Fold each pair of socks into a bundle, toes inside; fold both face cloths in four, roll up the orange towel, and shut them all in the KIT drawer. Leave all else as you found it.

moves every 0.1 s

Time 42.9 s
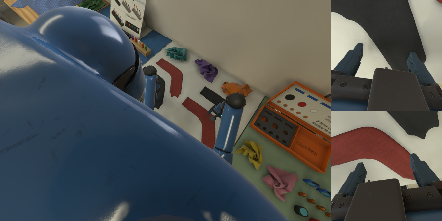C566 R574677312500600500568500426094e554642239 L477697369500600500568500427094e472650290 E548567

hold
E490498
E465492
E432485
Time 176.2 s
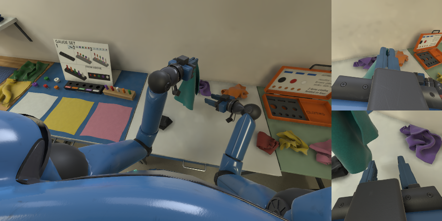C558 R562645362446547570579500561045e563650255 L531585367563521575577492437005e471642289 E510558

hold
hold
hold
hold
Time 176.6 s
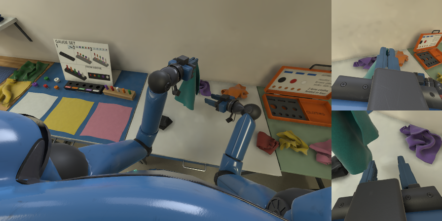C558 R562645362446547570579500561045e563650255 L531585367563521575577492437005e471642289 E510558

hold
hold
R498498501
R495497501500502500500
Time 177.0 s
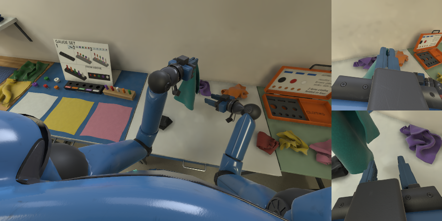C558 R561645363446547570579500561045e563650255 L531585367563521575577492437005e471642289 E510558

R491496502501505501500
R488495504501506501500
R487495505501507500500
R487496506501508500500
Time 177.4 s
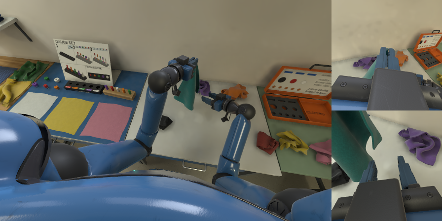C558 R557643364452546575584500554045e560650252 L531585367563521575577492437005e471642289 E510558

R488497506501508501500
R489498507502507501500
R490499507501506501500
R490500507500505500500
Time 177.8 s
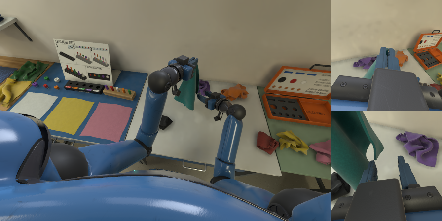C558 R552643367459544580589500546045e558651250 L531585367563521575577492437005e471642289 E510558

R490501509501503500500
R491502511
R493504512
R495504512
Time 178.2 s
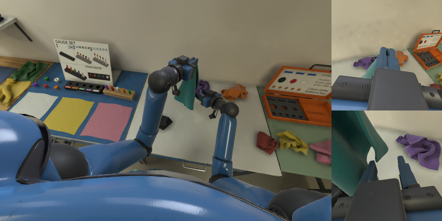C558 R548643371462544582591500542045e557651252 L531585367563521575577492437005e471642289 E510558

R496504509
R498502505
R499501502
hold
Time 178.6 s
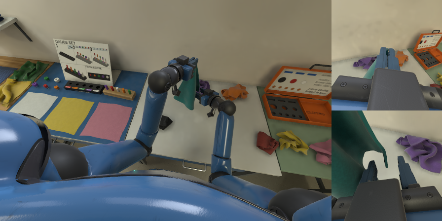C558 R546645375462544581591500542045e557650254 L531585367563521575577492437005e471642289 E510558

hold
hold
hold
R500499500
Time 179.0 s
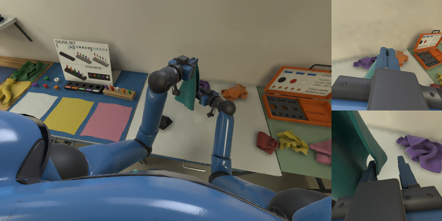C558 R546645375462544582591500542045e557650254 L531585367563521575577492437005e471642289 E510558

hold
hold
hold
hold
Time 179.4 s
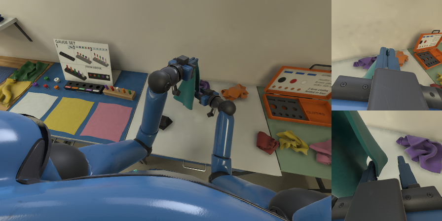C558 R546645375462544581591500542045e557650254 L531585367563521575577492437005e471642289 E510558

hold
hold
hold
hold
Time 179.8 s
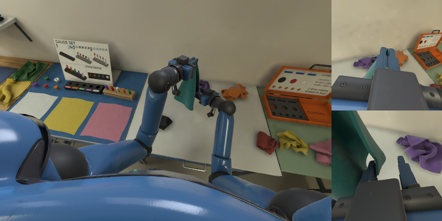C558 R546645375462544581591500542045e557650254 L531585367563521575577492437005e471642289 E510558

hold
hold
hold
hold
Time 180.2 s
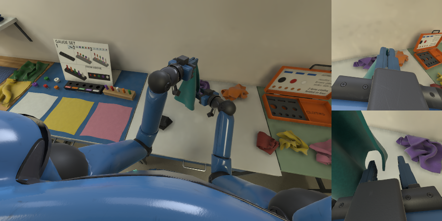C558 R546645375462544581591500542045e557650254 L531585367563521575577492437005e471642289 E510558

hold
hold
hold
hold
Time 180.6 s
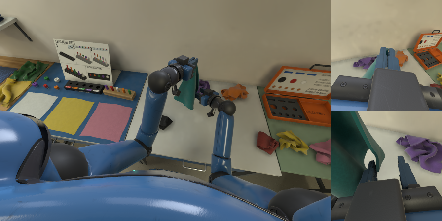C558 R546645375462544581591500542045e557650254 L531585367563521575577492437005e471642289 E510558

hold
hold
hold
hold
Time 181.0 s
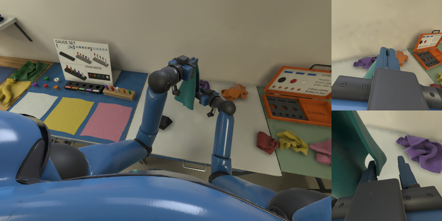C558 R546645375462544581591500542045e557650254 L531585367563521575577492437005e471642289 E510558

hold
hold
hold
hold
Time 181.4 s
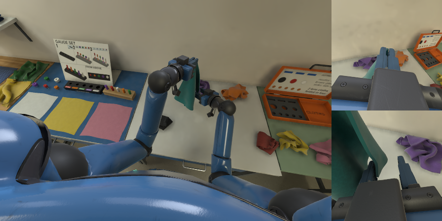C558 R546645375462544581591500542045e557650254 L531585367563521575577492437005e471642289 E510558

hold
hold
hold
hold
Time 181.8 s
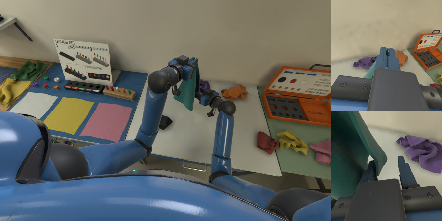C558 R546645375462544581591500542045e557650254 L531585367563521575577492437005e471642289 E510558

hold
hold
hold
hold
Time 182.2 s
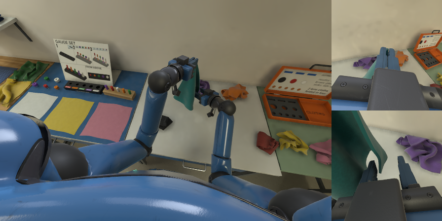C558 R546645375462544581591500542045e557650254 L531585367563521575577492437005e471642289 E510558

hold
hold
R499500500500500500493
R499499499500500500483
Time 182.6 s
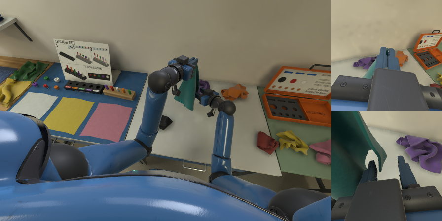C558 R546645375462544582591500542045e557650254 L531585367563521575577492437005e471642289 E510558

R499499499
R499499499500500500477
R498499499
R498499499500500500491
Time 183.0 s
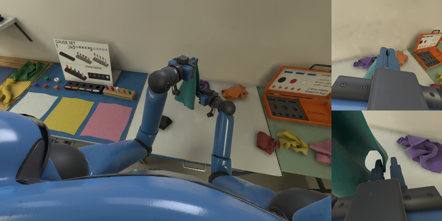C558 R546645375462544581591500542018e557650254 L531585367563521575577492437005e471642289 E510558

hold
R499499499500500500495
R498498499
hold
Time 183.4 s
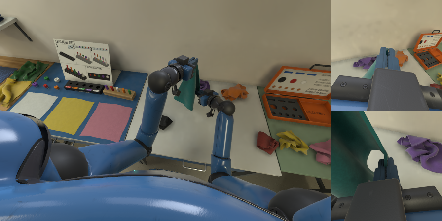C558 R545644374462544581591500542006e557650254 L531585367563521575577492437005e471642289 E510558

hold
hold
hold
hold
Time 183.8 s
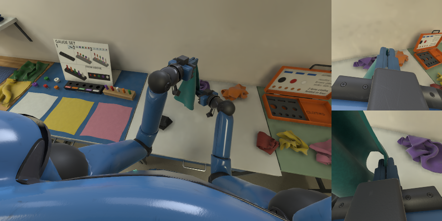C558 R545644374462544581591500542006e557650254 L531585367563521575577492437005e471642289 E510558

hold
R500497500 L500497500
R500492500e500492500 L500492500e500492501
R500485500e500484500 L500485500e499484499
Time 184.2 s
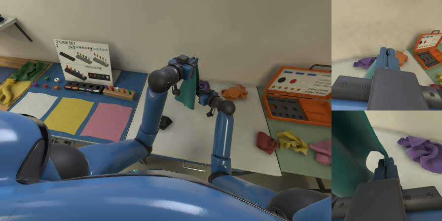C558 R545644374462544581591500542006e557650254 L531585367563521575577492437005e471642289 E510558

R500480499e500479500 L500479499e500479500
R500475499e500479502 L500475499e502477503
R500475499e500479502 L500475499e502478503
R500477500e500480502 L500477500e501479502
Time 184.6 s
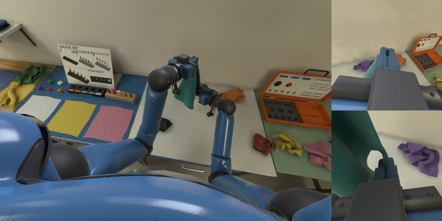C558 R545643374462544581591500542006e557650255 L531584367563521575577492437005e472641290 E510558

R500481500e500480500 L500480500e500480500
R499480500e500480500 L500480500e500480500
R499480500e500480500 L499480500e500480500
R500480500e500480500 L499480500e500480500
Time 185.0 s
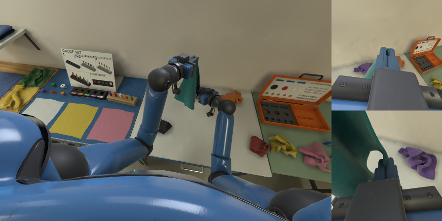C558 R545642374462544581591500542006e557649255 L531584367563521575577492437005e472640290 E510558

R500480500e500480500 L500480500e500480500
R500481500e500480500 L500481500e500481499
R500481500e500480500 L500481499e500481499
R500482499e500480499 L500482499e499481499
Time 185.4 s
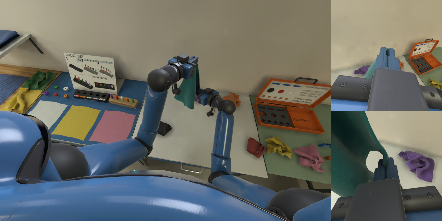C558 R545643375462544581591500542006e557650255 L530584367563521575577492437005e472641290 E510558

R500486499e500481498 L500485500e497483496
R500492500e500487498 L500492500e497489496
hold
hold
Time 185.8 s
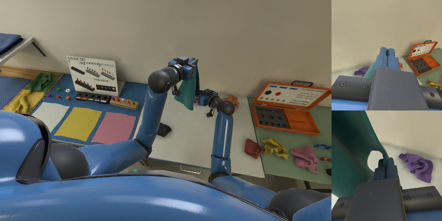C558 R545645375462544581591500542006e557650254 L531586367563521575577492437005e471642289 E510558

hold
R500499500
hold
hold
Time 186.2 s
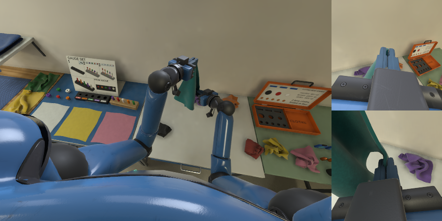C558 R545644374462544581591500542006e557650254 L530586367563521575577492437005e471642288 E510558

hold
R500500499500499499500 L499500499500500501500
R501500498500499498500 L498502499500501502500
R501501497500499497500 L496503498501502504500
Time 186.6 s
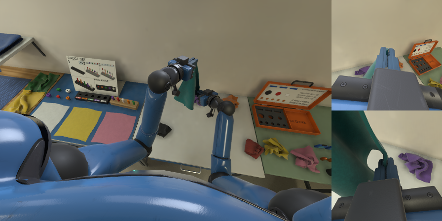C558 R545644374462544581590499543006e557650254 L530586367563521575577493437005e471642289 E510558

R501502495500498495500 L493505497502503505500
R501502493500496493500 L491508496502503507500
R502503491501496491500 L488510495503504510500
R503503490501495490500 L486512494504505512500
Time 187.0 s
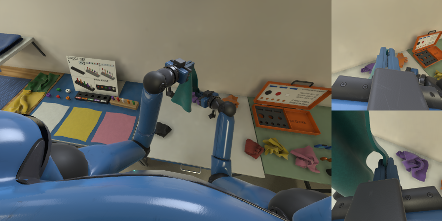C558 R546646371463548580588489547006e557651252 L526590365564526572574504433005e468643288 E510558

R503503489500494489500 L485514494504505513500
R504502489500494488500 L485515494504505513500
R504501488501494488500 L485516494503506514500
R503501488501494488500 L484517494503506514500
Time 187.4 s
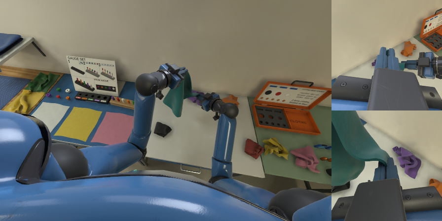C558 R547647366465553577580474555006e557651250 L519596363564535569566522428005e464645286 E510558

R504500488501494487500 L483517494504505514500
R504500488501494487500 L484518494504505514500
R504500487501494488500 L484519495504506514500
R503499488500494488500 L484519495504506514500
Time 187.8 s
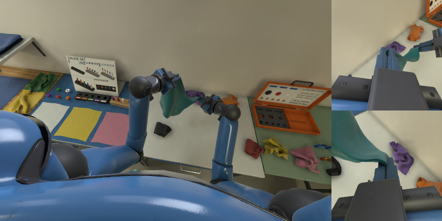C558 R549647362468558575570460560006e556651248 L513604360561543566555537425005e460647283 E510558

R503499488500495488500 L484519494504505514500
R502498488501494488500 L485519494504505514500
R502498488501494488500 L485520494504506514500
R501498488501494488500 L486521495504506513500
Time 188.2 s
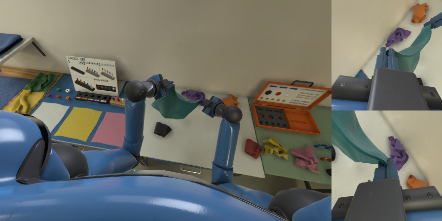C558 R550646356473563573555448565006e556652246 L506612358556552564538552424005e457648278 E510558

R500497487500494488500 L487522494504505514500
R500497487500494488500 L487521494504505514500
R500497488501494488500 L487521494503505514500
R500497488501494488500 L488522494503505514500
